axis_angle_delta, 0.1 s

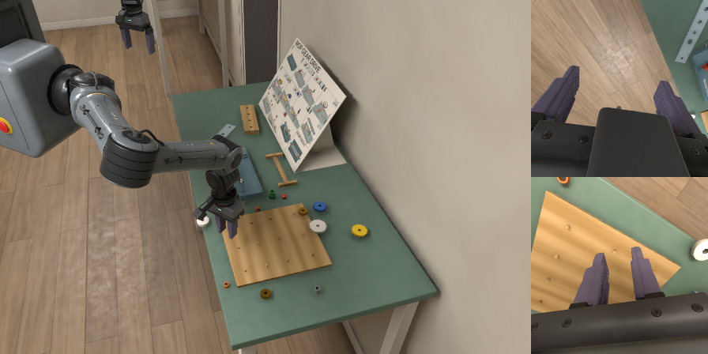R 95 -574 108, 1 0 -100, 13 99 0, 30. L 529 20 372, 0 0 -100, 0 -100 0, 94. Base. Camera -649 -1058 1067, 68 33 -65, 44 -90 0

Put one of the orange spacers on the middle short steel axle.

right position: -4.9 -2.4 -0.8; rotation: 0.00 0.00 -1.00 7.0
left position: 0.0 0.0 -0.1
base: 0.0 0.0 0.0
